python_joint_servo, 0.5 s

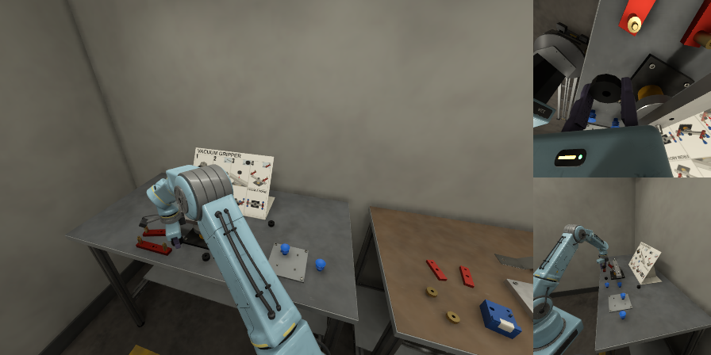R joints -1 44 6 79 -23 67 93, 660 47 87, -1 0 -100, 97 -24 -1, 40. Torso joints 501. Base. Camera 11 129 664, 68 -54 -50, -62 -79 0
arm.servo_j([-0.019, 0.776, 0.100, 1.379, -0.401, 1.171, 1.628])
arm.gripper.move(0.040)
torso.move(0.501)
base.move(0.000, 0.000, 0.000)

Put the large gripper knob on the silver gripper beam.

arm.servo_j([0.182, 0.767, 0.335, 1.224, -0.654, 1.424, 0.730])
arm.gripper.move(0.030)
